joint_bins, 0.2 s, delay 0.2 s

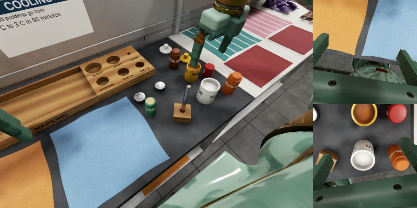R joints 108 83 -71 127 151 -133 95, 404 -368 136, 4 1 -100, 0 -100 -1, 110. L joints 138 41 -94 126 155 -109 120, 389 138 181, 0 0 -100, 0 -100 0, 110. Torso joints 185. Base. Head -34 54. Camera 198 -41 387, 48 -33 -81, -57 -82 0

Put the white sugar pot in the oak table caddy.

121 137 127 144 117 142 125 199 128 128 128 128 128 128 128 255 128 128 128 128 128 128
